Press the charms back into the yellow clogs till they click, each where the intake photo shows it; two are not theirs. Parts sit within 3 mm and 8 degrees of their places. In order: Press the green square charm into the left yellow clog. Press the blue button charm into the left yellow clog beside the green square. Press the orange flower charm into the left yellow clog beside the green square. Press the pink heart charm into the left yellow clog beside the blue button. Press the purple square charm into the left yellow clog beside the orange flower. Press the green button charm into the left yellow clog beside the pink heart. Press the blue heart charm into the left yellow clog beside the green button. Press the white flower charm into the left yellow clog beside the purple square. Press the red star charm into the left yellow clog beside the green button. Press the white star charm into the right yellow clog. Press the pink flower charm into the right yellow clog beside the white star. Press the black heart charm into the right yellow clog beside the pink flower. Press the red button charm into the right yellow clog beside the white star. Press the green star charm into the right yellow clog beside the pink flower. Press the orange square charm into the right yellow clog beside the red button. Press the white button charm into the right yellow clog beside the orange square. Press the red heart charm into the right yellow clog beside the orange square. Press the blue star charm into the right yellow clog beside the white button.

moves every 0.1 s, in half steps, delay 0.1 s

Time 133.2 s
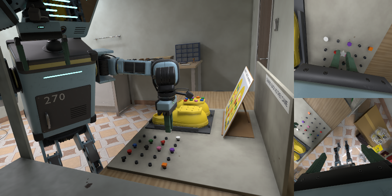C516 R422511404500600500422500437110e358490378 L517585430500600500462500407019e514534505

L570474582
L570476582
L570478582
L570478582
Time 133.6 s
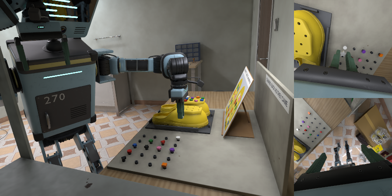C516 R422511404500600500422500437110e358490378 L532580448500600500462500407019e518531521

L570480582
L570482584
L572484583
L564488574
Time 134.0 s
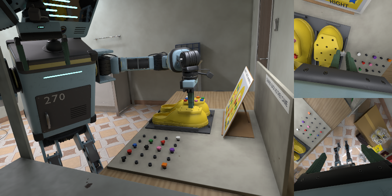C516 R422511404500600500422500437110e358490378 L549575468499600500462499407019e518528538

L554492563
L538500545
L524506528501498498500
L511506512
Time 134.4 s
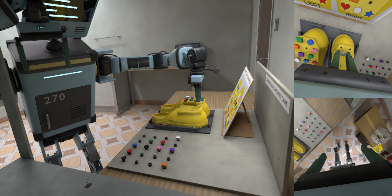C516 R422511404500600500422500437110e358490378 L558575478500600500463500407019e518528543

hold
L500500500
hold
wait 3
L500512500e501498498
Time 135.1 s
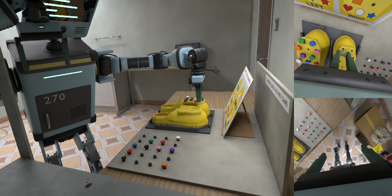C516 R422511404500600500422500437110e358490378 L558575479500600500463500407019e518528544

L501524498
L501526498
L500524500
L500518500
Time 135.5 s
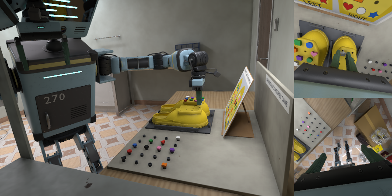C516 R422511404500600500422500437110e358490378 L558580479500600500463500407019e518529544

L500512500
L500508500
L500508500
hold
